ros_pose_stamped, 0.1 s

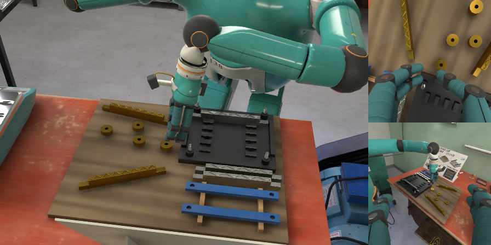R 247 -266 317, 63 71 -32, 78 -58 23, 126, tips 0 -75 146, 12 74 147, -12 74 147. L 541 -15 89, 17 -17 -97, -86 -50 -7, 22, tips 0 20 146, 12 -19 146, -12 -19 147. Base. Camera 1238 272 725, -73 -27 -63, -38 93 3
right_pose: {position: {x: 0.2474, y: -0.2659, z: 0.3172}, orientation: {x: -0.695, y: -0.423, z: -0.556, w: 0.171}}
right_gripper: {position: 0.1261}
right_thumb: {thumb_x: 0.0000, thumb_y: -0.0749, thumb_z: 0.1456}
right_index: {index_x: 0.0115, index_y: 0.0736, index_z: 0.1467}
right_middle: {middle_x: -0.0115, middle_y: 0.0736, middle_z: 0.1467}
left_pose: {position: {x: 0.5414, y: -0.0151, z: 0.0892}, orientation: {x: 0.858, y: -0.500, z: 0.117, w: 0.029}}
left_gripper: {position: 0.0221}
left_thumb: {thumb_x: 0.0000, thumb_y: 0.0202, thumb_z: 0.1456}
left_index: {index_x: 0.0115, index_y: -0.0191, index_z: 0.1464}
left_middle: {middle_x: -0.0115, middle_y: -0.0190, middle_z: 0.1467}
base: {forward: 0.0000, left: 0.0000, turn_left: 0.000}

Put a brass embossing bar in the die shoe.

right_pose: {position: {x: 0.2473, y: -0.2660, z: 0.3172}, orientation: {x: -0.695, y: -0.423, z: -0.556, w: 0.171}}
left_pose: {position: {x: 0.5976, y: -0.0467, z: 0.0843}, orientation: {x: 0.871, y: -0.465, z: 0.149, w: 0.059}}
left_gripper: {position: 0.0219}
left_thumb: {thumb_x: 0.0000, thumb_y: 0.0198, thumb_z: 0.1458}
left_index: {index_x: 0.0115, index_y: -0.0189, index_z: 0.1468}
left_middle: {middle_x: -0.0115, middle_y: -0.0194, middle_z: 0.1468}
base: {forward: -0.0001, left: 0.0000, turn_left: 0.000}
